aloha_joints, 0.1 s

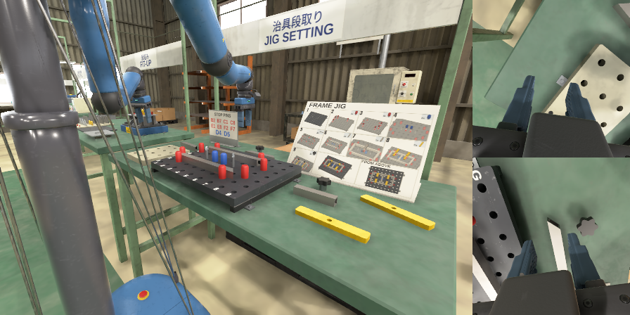R joints -25 43 49 0 -92 -65, 621 35 155, 1 0 -100, 100 0 1, 42. L joints 48 -2 119 4 -107 -21, 331 472 164, 15 8 -99, 42 -91 0, 42. Torso joints 796. Base. Camera -185 -673 306, 70 66 -29, 69 -73 0
[0.832, -0.043, 2.076, 0.065, -1.871, -0.374, 0.45, -0.435, 0.756, 0.860, -0.006, -1.612, -1.132, 0.45, 0.796, 0.000, 0.000, 0.000]

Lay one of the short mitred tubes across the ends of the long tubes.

[0.811, -0.058, 2.105, 0.055, -1.878, -0.356, 0.45, -0.420, 0.739, 0.892, 0.002, -1.623, -1.147, 0.45, 0.796, 0.001, -0.023, 0.000]
